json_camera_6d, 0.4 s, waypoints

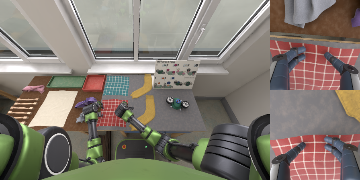R -92 204 888, 0 54 84, -2 84 -54, 50, tips 0 -34 145, 12 33 146, -12 33 146. L -307 198 891, 0 54 84, 2 -84 54, 50, tips 0 34 145, 12 -33 146, -12 -33 146. Base. Head 0 57. Camera 1634, 0 -54 -84
{"right": {"position": [-0.092, 0.204, 0.888], "rotation": [1.000, 0.017, -0.007, -0.018, 0.841, -0.541], "gripper": 0.050, "thumb": [0.000, -0.034, 0.145], "index": [0.012, 0.033, 0.146], "middle": [-0.012, 0.033, 0.146]}, "left": {"position": [-0.307, 0.198, 0.891], "rotation": [-1.000, -0.018, 0.010, 0.021, -0.843, 0.538], "gripper": 0.050, "thumb": [0.000, 0.034, 0.145], "index": [0.012, -0.033, 0.146], "middle": [-0.012, -0.033, 0.146]}, "base": [0.000, 0.000, 0.000], "head": [0.002, 0.999]}

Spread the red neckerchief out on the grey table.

{"right": {"position": [-0.091, 0.205, 0.891], "rotation": [1.000, 0.016, -0.008, -0.018, 0.840, -0.542], "gripper": 0.041, "thumb": [0.000, -0.029, 0.145], "index": [0.012, 0.029, 0.146], "middle": [-0.012, 0.029, 0.146]}, "left": {"position": [-0.307, 0.200, 0.894], "rotation": [-1.000, -0.018, 0.012, 0.021, -0.843, 0.537], "gripper": 0.041, "thumb": [0.000, 0.030, 0.146], "index": [0.012, -0.029, 0.147], "middle": [-0.012, -0.029, 0.147]}, "base": [0.000, 0.000, 0.000], "head": [0.002, 0.999]}
